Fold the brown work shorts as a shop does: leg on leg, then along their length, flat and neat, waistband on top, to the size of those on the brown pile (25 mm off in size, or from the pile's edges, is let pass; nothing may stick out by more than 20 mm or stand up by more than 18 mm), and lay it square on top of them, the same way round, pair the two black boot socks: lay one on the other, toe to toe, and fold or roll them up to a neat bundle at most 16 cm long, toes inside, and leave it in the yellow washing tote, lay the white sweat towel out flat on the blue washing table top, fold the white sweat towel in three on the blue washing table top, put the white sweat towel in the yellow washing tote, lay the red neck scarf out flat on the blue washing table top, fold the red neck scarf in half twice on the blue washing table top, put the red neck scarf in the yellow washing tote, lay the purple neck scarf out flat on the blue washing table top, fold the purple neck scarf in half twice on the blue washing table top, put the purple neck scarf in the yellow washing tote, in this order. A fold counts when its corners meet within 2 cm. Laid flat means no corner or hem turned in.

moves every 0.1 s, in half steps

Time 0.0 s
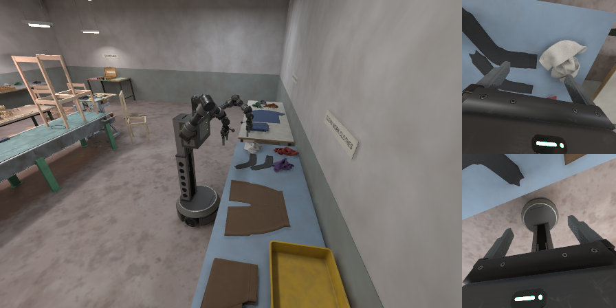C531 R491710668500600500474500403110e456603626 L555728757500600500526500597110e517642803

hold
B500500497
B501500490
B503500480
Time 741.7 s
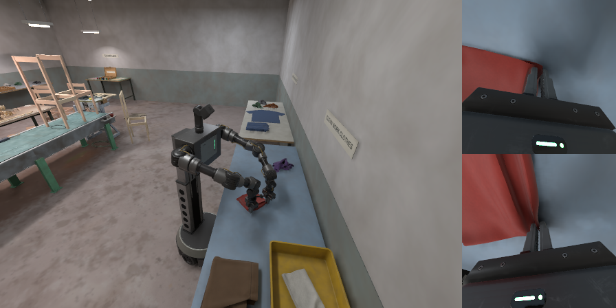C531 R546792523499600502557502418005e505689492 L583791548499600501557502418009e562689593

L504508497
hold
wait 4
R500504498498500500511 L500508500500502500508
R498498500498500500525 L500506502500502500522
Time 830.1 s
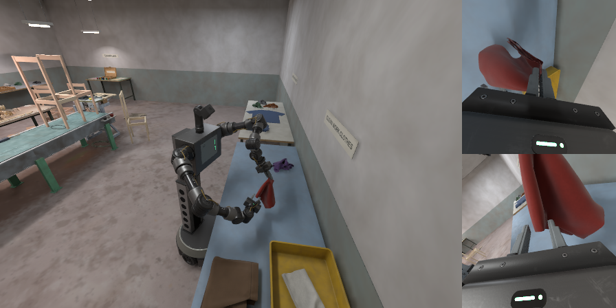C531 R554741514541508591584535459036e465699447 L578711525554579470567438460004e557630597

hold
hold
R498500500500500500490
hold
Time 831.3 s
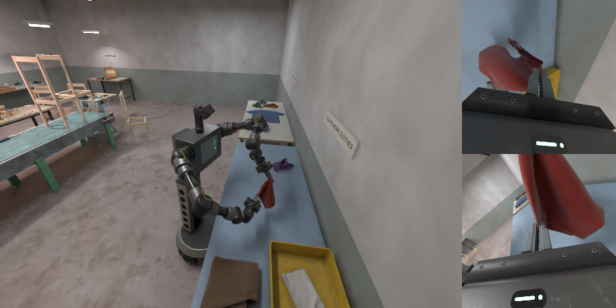C531 R554741514541508591584535459004e465700447 L578711525554579470567438460004e557630597

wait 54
R498498500 L498500502500500502500
R498498498496500499500
R495496493492500499500 L496500503502500502500
R492492489488500498500 L496500503503500504500
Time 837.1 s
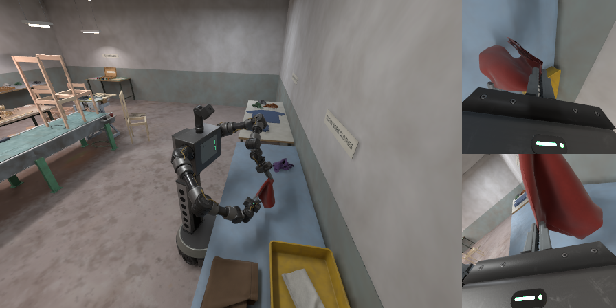C531 R553741513541510591584533458004e465698446 L578711526554579471568439459004e558630597

R488490486484500499500 L495500505503500506500
R487486484479500497500 L493500505503500506500
R485484482475500498500 L491500507503500508500
R484480478471500497500 L489502508503498508500
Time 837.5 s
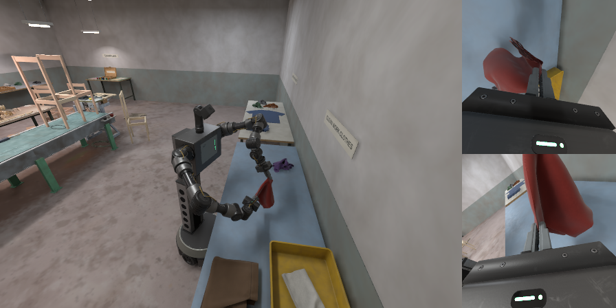C531 R551738510541522588585526454004e462688442 L577711526550582473571443458004e558629598

R484478476471500497500 L489502508503498508500
R486478476471500497500 L487504508504500510500
R486478478471500498500 L489506508504500510500
R487476480471500498500 L489508510503500508500
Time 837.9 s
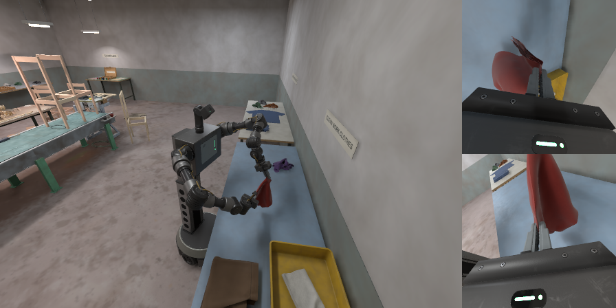C531 R547734505543539582585514449004e460675438 L574712528545586475574448457004e558629599

R489476480471500497500e491430493 L487508508505498507500
R489476480471500497500 L485508506506498509500
R489474480471500497500 L485506504504500510500
R489474480471500497500 L485508504503500508500
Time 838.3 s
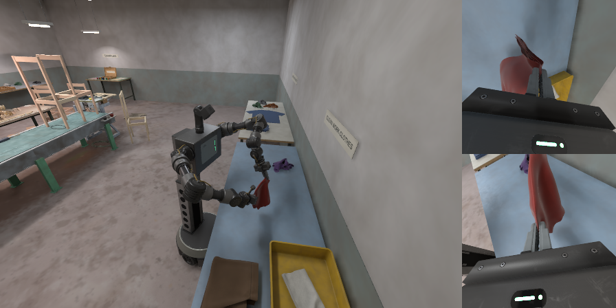C531 R545729501544554572585501447004e457661437 L571714529540589478577454456004e558630599

R491474481469500497500 L483510505503500508500
R491474483471500498500 L483510505503498508500
R492472485471500498500 L482508503504498510500
R492474485471500497500 L482508503506500509500
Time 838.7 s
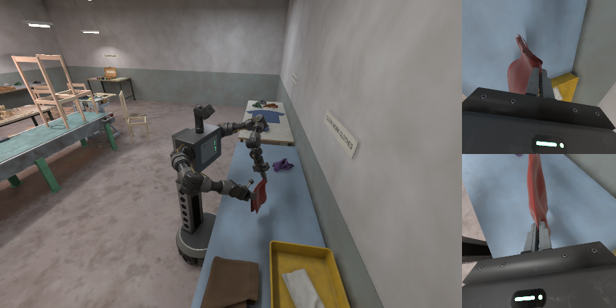C531 R543723497545567559585488448004e456650438 L568716530536591481580460456004e558631598

R492476485471500497500e493462505 L482508501505500507500
R492476487471502497500e495466507 L482508501503500508500
R494478489473502498500 L484508499503500508500e495496493
R494480491475500498500 L486506498503498508500e491490491
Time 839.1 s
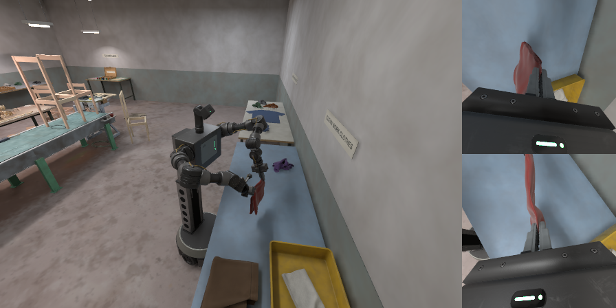C531 R542718494548576544584476451004e455641440 L564718530530594483582465455004e558632597

R495484493482500499500 L488504498503498506500e489486492
R497488494486500498500 L490502500e491488493
R497492496490500500500 L492502499500500502500e493490497
L496502499500500502500e498498498
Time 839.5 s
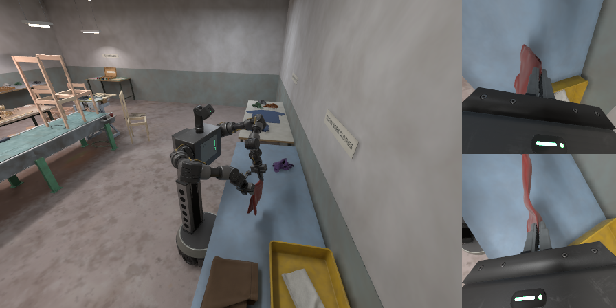C531 R541716493548580535584470454004e455636442 L562718530528595485583468455004e556629595

R500498500496500501500
R500498500498500500500
hold
hold
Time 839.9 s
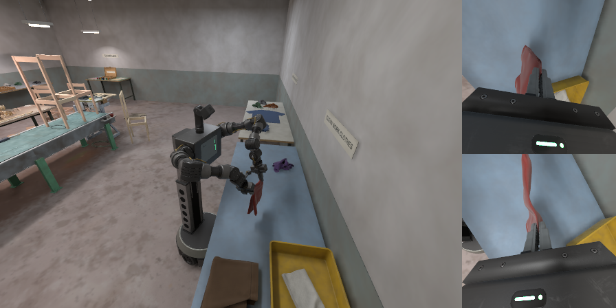C531 R541715493548581534584469455004e455635442 L562718530527595485584469455004e556629595

hold
hold
hold
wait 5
R504496501500500498500 L502496502
